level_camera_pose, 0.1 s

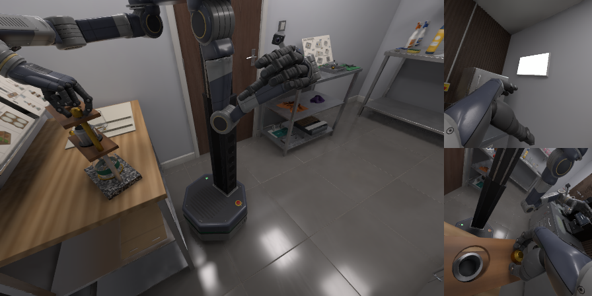R -434 204 455, 0 100 0, 95 -1 31, 32, tips 15 23 124, 24 70 125, 6 70 125, -10 40 66, -21 39 60. L 49 105 315, -85 26 -45, -18 67 72, 96, tips 15 12 123, 21 -106 124, 4 -106 125, -13 -107 122, -28 -104 102. Base. Camera 1385, -3 62 78, 100 5 0
R391551364500600500595499531032t500500500i500500500m500500500r500500500l500500500 L512526329415526455482567572096t500500500i500500500m500500500r500500500l500500500 B500500500

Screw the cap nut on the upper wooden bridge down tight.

R391551364501600500595499532024t500504500i500496500m500496500
